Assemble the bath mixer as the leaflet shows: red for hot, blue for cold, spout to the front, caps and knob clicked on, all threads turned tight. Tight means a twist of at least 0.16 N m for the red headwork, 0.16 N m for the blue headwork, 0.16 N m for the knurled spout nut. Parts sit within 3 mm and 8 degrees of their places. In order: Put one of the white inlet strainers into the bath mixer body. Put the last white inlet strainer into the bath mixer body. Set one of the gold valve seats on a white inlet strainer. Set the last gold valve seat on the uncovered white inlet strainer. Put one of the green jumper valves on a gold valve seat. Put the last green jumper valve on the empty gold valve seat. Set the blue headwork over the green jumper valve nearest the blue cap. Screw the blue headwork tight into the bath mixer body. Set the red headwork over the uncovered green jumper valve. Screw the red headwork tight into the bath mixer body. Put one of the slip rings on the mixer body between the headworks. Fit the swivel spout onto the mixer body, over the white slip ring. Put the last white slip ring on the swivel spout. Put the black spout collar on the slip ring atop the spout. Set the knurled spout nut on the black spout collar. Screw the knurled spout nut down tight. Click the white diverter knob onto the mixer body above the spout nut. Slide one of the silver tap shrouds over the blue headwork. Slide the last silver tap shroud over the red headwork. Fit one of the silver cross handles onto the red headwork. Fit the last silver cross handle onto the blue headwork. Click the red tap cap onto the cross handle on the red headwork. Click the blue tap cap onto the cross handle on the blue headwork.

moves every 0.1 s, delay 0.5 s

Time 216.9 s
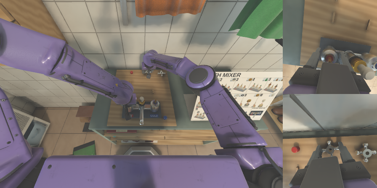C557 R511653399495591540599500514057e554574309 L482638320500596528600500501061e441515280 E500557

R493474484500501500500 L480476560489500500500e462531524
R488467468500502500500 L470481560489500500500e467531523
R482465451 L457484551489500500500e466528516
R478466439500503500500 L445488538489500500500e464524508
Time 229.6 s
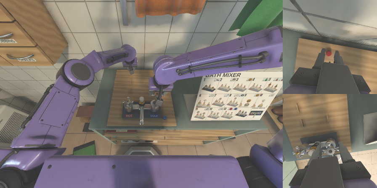C557 R519616322500598522600500501057e584518279 L480646400499593537600500501032e445567308 E500557

hold
hold
hold
R500507499 L500509500
R500514499 L499517500
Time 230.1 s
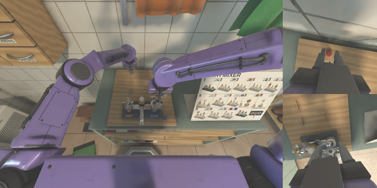C557 R519616320500598521600500501057e583517278 L480646400499593537600500501032e445567308 E500557

R500518499 L499522500
R500516500 L499520501
R500512500 L500514500
R500508500
R500505499
hold
R500501500
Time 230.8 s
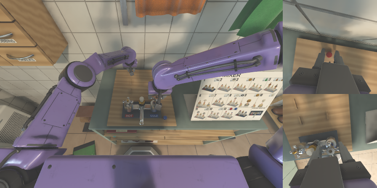C557 R519620320500598521600500501057e582518279 L480650400499593537600500501032e446569308 E500557

L500500500500500500477
hold
hold
hold
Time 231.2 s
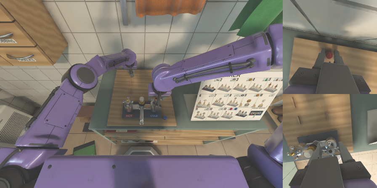C557 R519622320500598521600500501057e581518281 L480653400499593537600500501032e447572308 E500557

hold
hold
R500507500
R500515500e495506509
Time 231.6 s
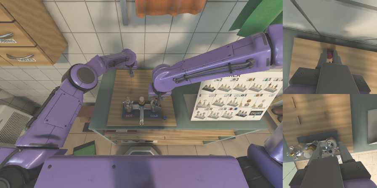C557 R519623320500598521600500501057e580518281 L480653400499593537600500501021e447572308 E500557

R500520500
R500520500
R500514499
R500508499
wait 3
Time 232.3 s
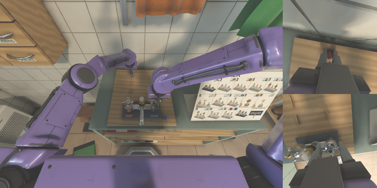C557 R519627320500598521600500501057e579519283 L480653400499593537600500501021e447572308 E500557

hold
R500500500500500500510
hold
hold
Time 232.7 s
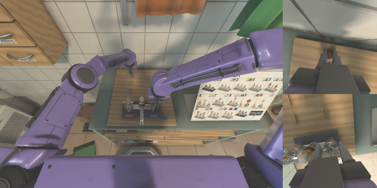C557 R519629320500598521600500501057e578520284 L480653400499593537600500501021e447572308 E500557

hold
R500496500 L500496500
R500488500 L500489500
R505477495498493500500 L500480491
R514467485496480499500e545504482 L500471476
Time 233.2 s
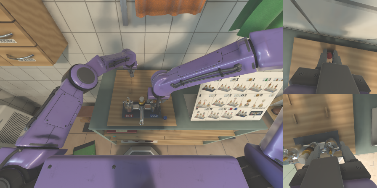C557 R519630320500598521600500501067e578520284 L480653400499593537600500501021e447572308 E500557

R527473473493468498465e564514479 L501467459
R539491462491458497500e572526480 L502466444e473427484
R542518460490453496500e562536491 L501468434e476428478
R537544465489450495500e543542507 L500470429
R526560474490451494500e521543523 L500471428
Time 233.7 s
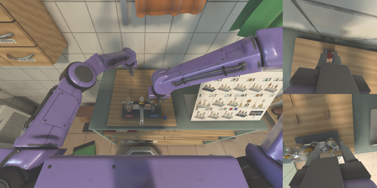C557 R520626319499598520600500504067e579520283 L480650399499593538600500501021e446570308 E500557

R516567483491454493500e502540534 L500472428
R509560490494463494500e493534534 L500472428
R504546494 L500472428499500500500
R502529497499488498500 L501471427
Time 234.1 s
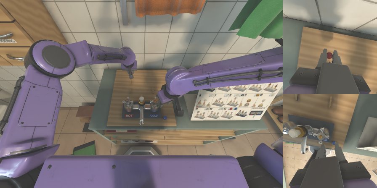C557 R530623310495599511590499543032e598525278 L480640384499592539600500501021e439550305 E500557

R501515498 L501471427
L501471427e494460452
R500502500 L500472428
L500473431
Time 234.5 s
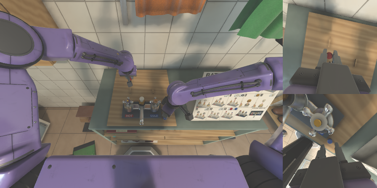C557 R535642305499600501562500578032e602537285 L481631363500592538600500501021e436531295 E500557

L500476436
L500483447e490482464
L500493462e492491480
L500500478e494497493
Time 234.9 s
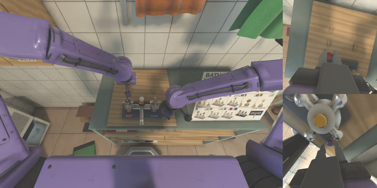C557 R536647304500600500556500583032e600541290 L481623342500592538600500501021e436516281 E500557

L501503490
hold
hold
hold
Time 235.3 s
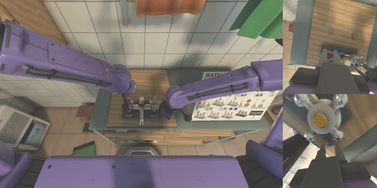C557 R536647304500600500557500582032e600541290 L481616323500592538600500501021e433508267 E500557

hold
hold
hold
hold
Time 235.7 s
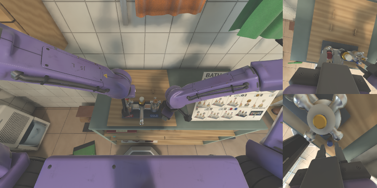C557 R536647304500600500557500582032e600541289 L481616319500593538600500501021e432507265 E500557

hold
R500509500 L500506500
R500517500 L500512500
R500522500 L499514501
R500520500 L500513501
R500514500 L500510500
L500507499
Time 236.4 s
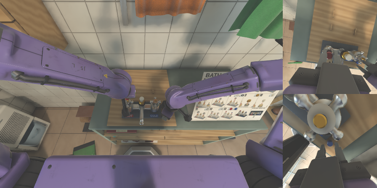C557 R536647304500600500557500582032e600541290 L482616319500593538600500501021e432507265 E500557

hold
L500502500
hold
R500500500500500500477
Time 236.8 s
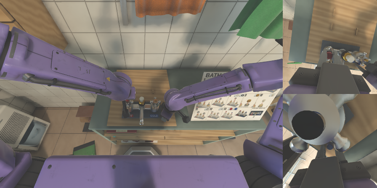C557 R536653304500600500557500582032e598543292 L481620320500593538600500501021e435507266 E500557

hold
hold
hold
hold
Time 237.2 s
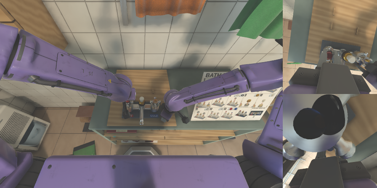C557 R536655304500600500557500582032e598544293 L481622319500593538600500501021e437507267 E500557

hold
L500504500
L500507500
L500511500
L500511500
L500504500
L500499500
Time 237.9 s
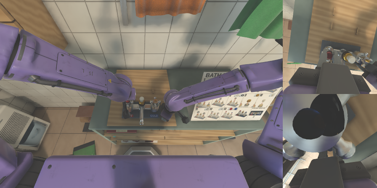C557 R536655304500600500557500582021e598544293 L481622320500593538600500501021e437507267 E500557

L500498500
hold
hold
hold
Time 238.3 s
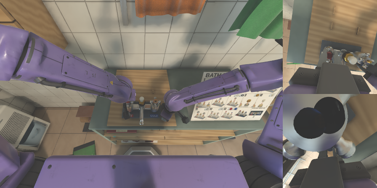C557 R536655304500600500557500582021e598545293 L481624320500592538600500501021e439508268 E500557

hold
L500500500
hold
hold
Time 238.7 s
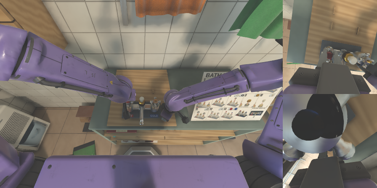C557 R536654304500600500557500582021e598544293 L482624320500593538600500501021e439508267 E500557

hold
L500500500500500500510
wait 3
R500497500 L500497499
R500490500500501500500 L500489499
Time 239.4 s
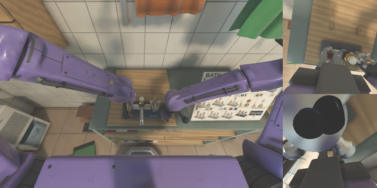C557 R536655304500600500557500582021e598544293 L481624320500593538600500501021e439508267 E500557

R500478500500506500500 L495481498496500500500
R499460501500516500500 L482476494489500500500
R496445503500527500500e507468474 L467479489480500500540
R491434507500536500500e502462470 L452493484473500500540e418527512
R484431512499541500500e494461473 L446506481471501500535e427532512
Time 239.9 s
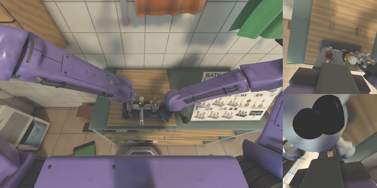C557 R536654304500600500557500582021e598544293 L481623320500593538600500501031e439508267 E500557

R475434519499543500500e480462480 L450514482475501500500e443530510
R467441526499543500500e468465490 L461513486481500500500
R461451531499541500500e459471499 L476509491
R462464530500535500500e459479504
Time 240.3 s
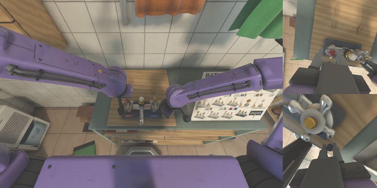C557 R535643305500600501569499572021e599538289 L476617318499596528600500501060e427508267 E500557

R470480523500525501500e467488506
R481493515
R490500508
hold
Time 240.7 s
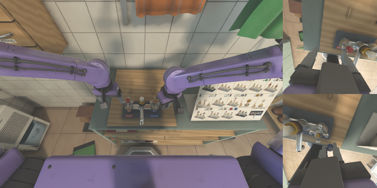C557 R529624310500600500593499536021e596527282 L462620313500600503600500500080e408517270 E500557

R499501501500501500500
hold
hold
hold
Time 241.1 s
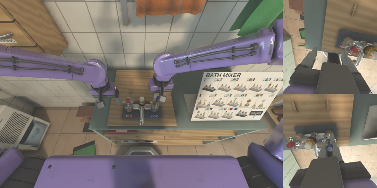C557 R520617317500600500599500511021e585522283 L460621312500600500600500501080e405519270 E500557

hold
hold
hold
R500506500
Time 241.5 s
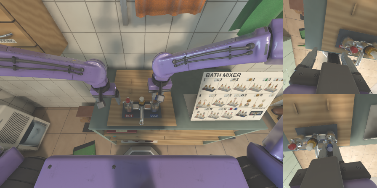C557 R519618318500600500600500510021e584522284 L460621312500600500600500501080e405519270 E500557

R500511499
R501514499
R501513499
R501510500
R500507500
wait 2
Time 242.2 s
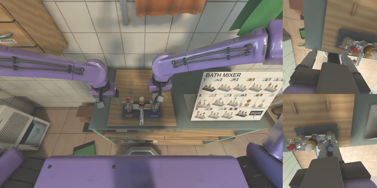C557 R519620318500600500600500510021e583522284 L460621312500600500600500501080e405519270 E500557

R500501500
hold
hold
hold
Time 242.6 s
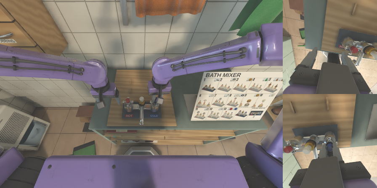C557 R519623318500600500600500510021e583523285 L460621312500600500600500501080e405519270 E500557

R500504500
R500507500
R500511500
R500510500
R500504500
R500498500e503502500
R500497500
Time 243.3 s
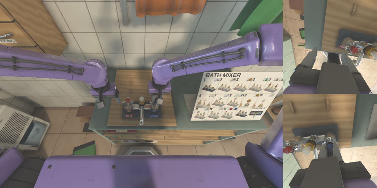C557 R519623318500600500600500510021e582523286 L460621312500600500600500501080e405519270 E500557

hold
hold
hold
hold
